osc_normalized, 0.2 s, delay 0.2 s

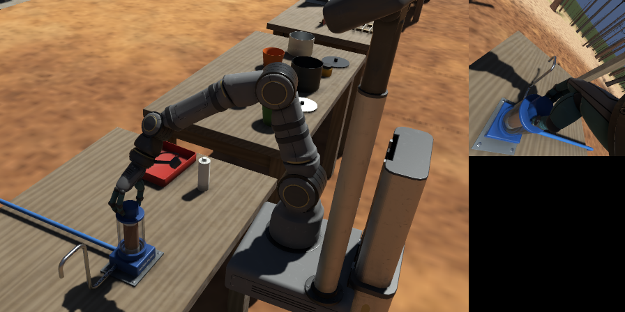R 447 168 196, -1 -1 -100, 37 93 -1, 36, tips 13 15 104, 17 64 105, 2 63 105. Base. Camera -116 993 1003, 28 -79 -55, -92 -38 7

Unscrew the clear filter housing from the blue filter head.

[0.001, -0.002, 0.002, -0.003, 0.001, 0.637, 0.49, 0.000, 0.000, 0.000, 0.000, 0.000, 0.000, 0.000, 0.000, 0.000, 0.000, 0.000, 0.000]
